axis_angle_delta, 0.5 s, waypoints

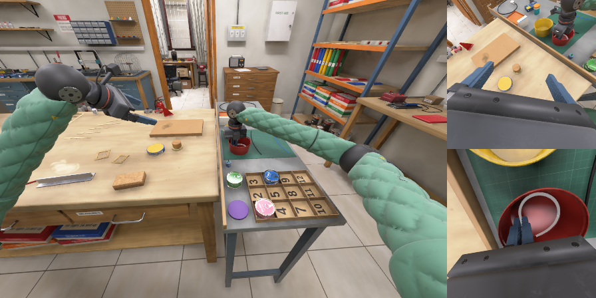R 814 -58 18, 0 0 -100, 14 -99 0, 4. L 676 284 279, 70 -40 -60, -67 -65 -35, 110. Camera 164 2 491, 80 0 -60, 0 -100 0

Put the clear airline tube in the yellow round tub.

right position: 2.4 -2.0 18.2; rotation: 0.20 -0.98 0.00 18.5; gripper: 0.0
left position: 0.0 0.0 0.0
